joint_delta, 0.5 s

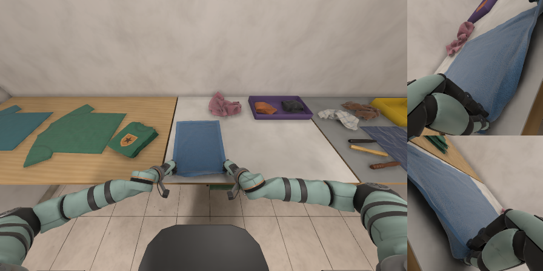R joints 38 51 -75 120 10 -66 97, 402 -102 843, 26 11 -96, 88 37 28, 0, tips 11 35 104, 18 39 105, 4 40 105. L joints 25 52 -57 121 23 -60 72, 398 138 839, 17 -8 -98, -89 42 -19, 0, tips 13 -33 105, 18 -41 105, 4 -42 105. Torso joints 306. Base. Head 0 45. Camera 107 0 1432, 66 0 -75, 0 -100 0

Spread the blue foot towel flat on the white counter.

R514502498498542496489500t508537475i495474483m501486491 L544510477490582482481500t506458473i496526483m500514491 B500500500 E500500
